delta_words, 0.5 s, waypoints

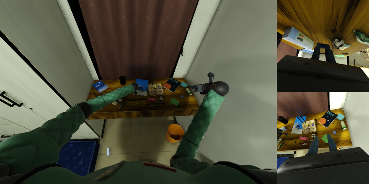R 429 553 529, -11 68 73, 99 0 15, 29. L -176 864 706, -65 74 15, -23 0 -97, 17. Base. Camera 911, 0 76 65, 100 0 0

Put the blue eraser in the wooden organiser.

R left 1 up 1 near 1 L right 34 up 64 away 3 tipaway 8 ccw 5 tipright 4 close 17 B500500500
